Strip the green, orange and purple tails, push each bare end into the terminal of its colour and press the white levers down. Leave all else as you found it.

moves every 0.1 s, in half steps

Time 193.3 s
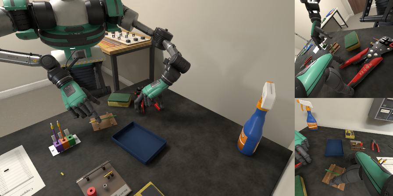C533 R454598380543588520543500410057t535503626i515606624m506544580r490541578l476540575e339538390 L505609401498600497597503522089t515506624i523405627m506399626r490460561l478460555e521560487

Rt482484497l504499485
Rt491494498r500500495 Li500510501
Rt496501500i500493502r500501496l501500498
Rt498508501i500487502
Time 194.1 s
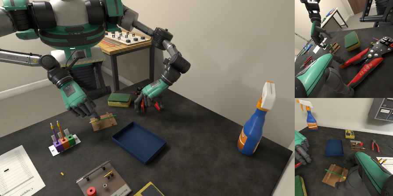C533 R454598380543588520543500410043t515506624i515584626m506544575r490540566l479539559e339538390 L505609401498600497597503522089t514507624i523406627m506399626r490460561l478460555e521560487

Rt500513500i500489500
Rt500511500i500489500
Rt500510500i500488500
Rt500509500i500487500
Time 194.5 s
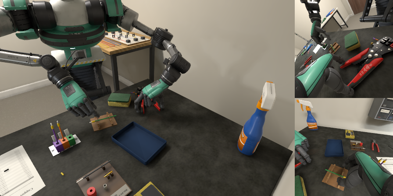C533 R454598380543588520543500410024t515518624i515571626m506544575r490540566l479539559e339538390 L505609401498600497597503522089t514507624i523406627m506399626r490460561l478460555e521560487

Rt500509500i500494500
Rt500510500i500495500
Rt500501499i500495499m500500499
Rt500504499i501491498m500500497r500500497l500500498
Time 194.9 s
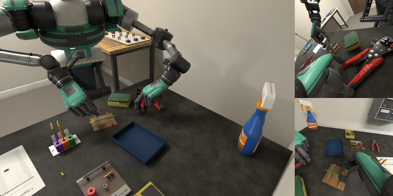C533 R454598380543588520543500410010t515527624i516561625m506544574r490540566l479539559e339538390 L505609401498600497597503522089t514507624i523406627m506399626r490460561l478460555e521560487

Rt500503500i500499500m500500499r500500499l500500501
Rt500503501m500500501l500500501
Rt500503501r500500501
hold
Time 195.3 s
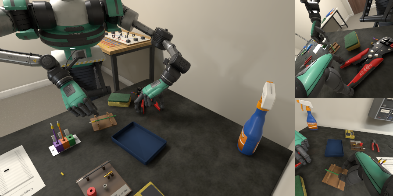C533 R454598380543588520543500410006t515531625i516561626m506544574r490540566l479539560e339538390 L505609401498600497597503522089t514507624i523406627m506399626r490460561l478460555e521560487

hold
Lt500493501
hold
hold
hold
hold
hold
hold
hold
hold
Lt501492501
hold
hold
Lt501493502
Li499509501
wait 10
